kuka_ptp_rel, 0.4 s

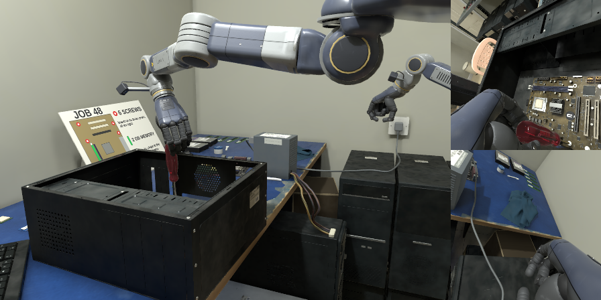R joints 69 60 -66 96 58 -77 4, 524 -340 192, 0 0 -100, 99 17 0, 8, tips 18 31 106, 18 63 108, 7 43 74, -10 40 66, -22 39 60. L joints 43 95 -112 36 111 -114 163, 489 451 188, 9 -16 -98, 99 -6 10, 22, tips 18 -29 124, 17 -69 124, 3 -63 124, -13 -62 121, -28 -65 109. Torso joints 664. Base. Camera -439 681 411, 90 -38 -24, -39 -92 -2

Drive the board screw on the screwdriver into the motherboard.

R: GRIP(7.7)
L: GRIP(6.7)
L: SET_thumb({thumb_x -1.3, thumb_y -0.1, thumb_z -0.1})
